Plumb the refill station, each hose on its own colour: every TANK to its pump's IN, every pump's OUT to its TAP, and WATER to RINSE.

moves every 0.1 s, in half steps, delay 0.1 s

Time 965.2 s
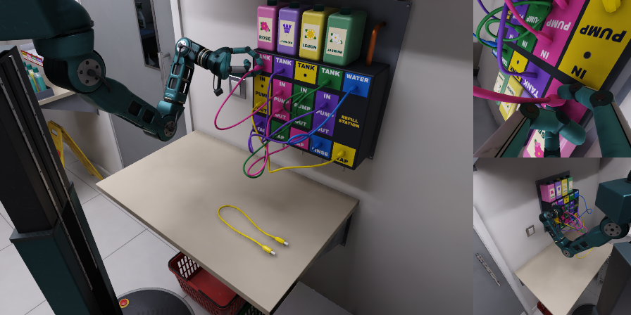C535 R515594504599515504498491600023t500529606i515509651m489507648e434634483

R494496491492494507500
R499496496
R502500502
R508502510
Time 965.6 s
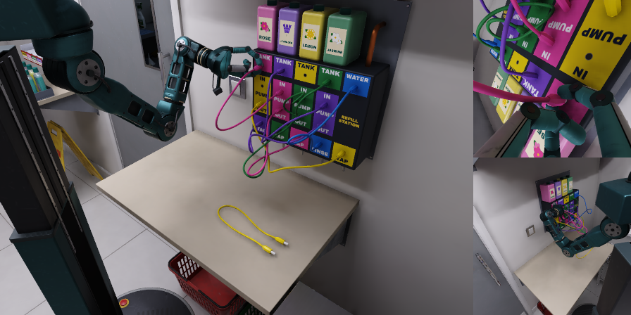C535 R515594503598518505496494600023t500529606i515509651m489506648e434633483

R510504512500498500500
R510504512
R510502512
R508502512
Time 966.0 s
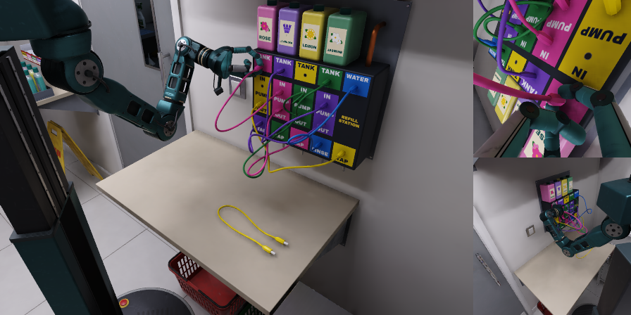C535 R515594504598518506495494600022t500529606i516509651m490506647e435633483

hold
R501500504
R496498497500500500500
R496498497
